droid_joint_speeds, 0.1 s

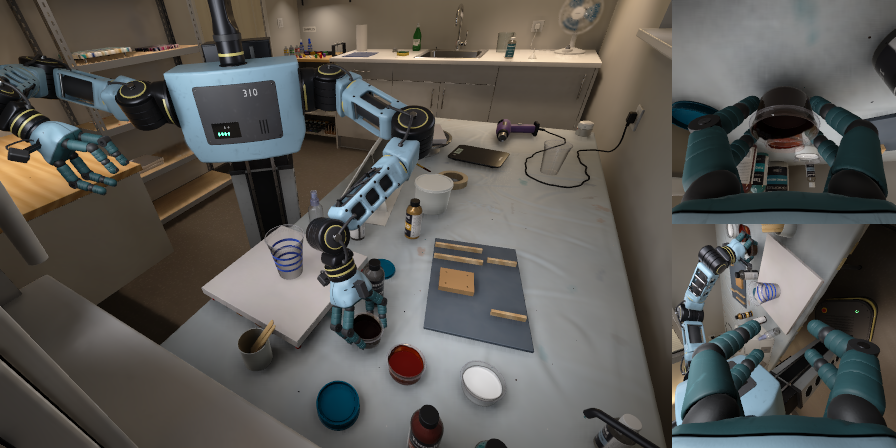R joints 63 120 -53 135 -31 70 -69, 297 -258 335, 12 69 -71, -12 -70 -70, 48, tips 18 -32 131, 19 32 131, -19 32 131, -19 -32 131. L joints 76 39 -102 92 51 -73 12, 550 223 40, 34 25 -91, -60 80 0, 49, tips 19 33 131, 19 -32 131, -19 -33 131, -19 33 131. Torso joints 677. Base. Camera 961 136 602, -82 8 -57, 14 99 -6

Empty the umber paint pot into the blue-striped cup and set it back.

[0.00, 0.00, 0.00, -0.01, 0.00, 0.00, 0.00, 0.57, 0.000, 0.000, 0.000, 0.000, 0.000, 0.000, 0.000, 0.000, 0.000, 0.000, 0.000, 0.000, 0.24, -0.04, 0.13, 0.51, 0.12, -0.65, 0.22, 0.69, 0.000, 0.000, 0.000, 0.000, 0.000, 0.000, 0.000, 0.000, 0.000, 0.000, 0.000, 0.000, 0.000, 0.000, 0.000, 0.00]
